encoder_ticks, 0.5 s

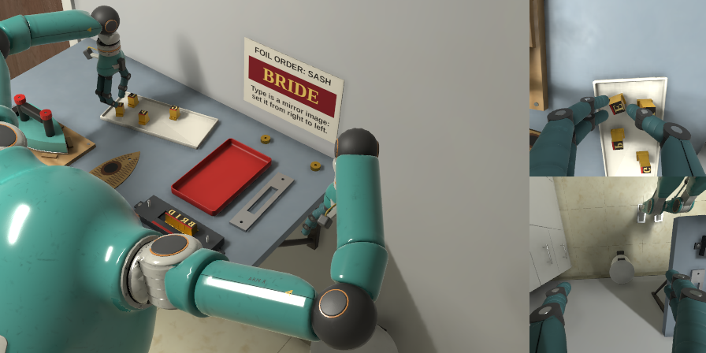R joints 100 113 -60 119 116 -100 -55, 351 -396 220, 0 0 -100, 0 100 0, 126, tips 0 -75 146, 12 74 147, -12 74 147. L joints 99 82 -85 79 -77 80 25, 543 432 59, -1 -1 -100, 99 14 -1, 24, tips 0 21 145, 12 -20 146, -12 -20 147. Torso joints 431. Base. Camera -447 -784 1207, 59 42 -68, 60 -80 3
3191,3329,1367,3403,3365,914,1421,126,0,-75,146,12,74,147,-12,74,147,3178,2986,1079,2945,1174,2964,2334,24,0,21,145,12,-20,146,-12,-20,147,431,0,0,2048

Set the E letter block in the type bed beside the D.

3191,3329,1367,3403,3365,915,1421,126,0,-75,146,12,74,147,-12,74,147,3160,2979,1077,2947,1167,2941,2338,17,0,18,145,12,-18,146,-12,-16,146,431,0,0,2048
